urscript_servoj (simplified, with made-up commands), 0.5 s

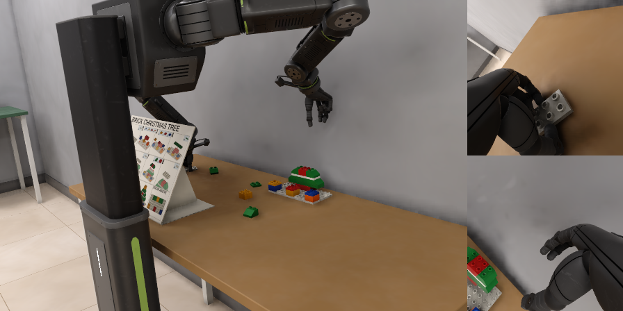R joints 97 41 -124 115 39 -52 87, 510 -129 246, 0 0 -100, 98 19 0, 57, tips 13 4 104, 20 73 105, 6 74 106, -8 34 56, -18 33 50. L joints 40 58 -93 75 24 -56 130, 408 482 -4, 0 0 -100, -34 -94 0, 16, tips 14 -19 90, 15 -59 90, 5 -37 59, -8 -34 53, -17 -33 49. Torso joints 849. Base. Camera -491 -1044 506, 58 78 -25, 79 -61 -8
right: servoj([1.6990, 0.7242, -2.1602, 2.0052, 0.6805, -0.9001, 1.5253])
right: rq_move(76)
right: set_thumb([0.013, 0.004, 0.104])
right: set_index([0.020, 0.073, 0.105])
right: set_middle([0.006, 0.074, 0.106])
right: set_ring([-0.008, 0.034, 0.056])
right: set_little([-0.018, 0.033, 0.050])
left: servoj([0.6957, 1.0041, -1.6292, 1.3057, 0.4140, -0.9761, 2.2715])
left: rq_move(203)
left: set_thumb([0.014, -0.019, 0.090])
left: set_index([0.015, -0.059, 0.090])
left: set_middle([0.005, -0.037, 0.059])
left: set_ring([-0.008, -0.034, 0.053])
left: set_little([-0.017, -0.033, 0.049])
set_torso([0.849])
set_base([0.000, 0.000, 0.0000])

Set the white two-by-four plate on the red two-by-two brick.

right: servoj([1.6998, 0.7263, -2.1603, 2.0086, 0.6790, -0.9014, 1.5262])
right: set_thumb([0.013, 0.005, 0.104])
right: set_ring([-0.008, 0.034, 0.055])
right: set_little([-0.017, 0.033, 0.050])
left: servoj([0.7094, 1.0466, -1.6215, 1.3793, 0.4186, -1.0121, 2.2620])
left: rq_move(250)
left: set_thumb([0.015, -0.029, 0.087])
left: set_index([0.016, -0.047, 0.086])
left: set_middle([0.005, -0.037, 0.054])
left: set_ring([-0.008, -0.034, 0.050])
left: set_little([-0.017, -0.033, 0.046])
set_base([0.000, 0.000, -0.0001])
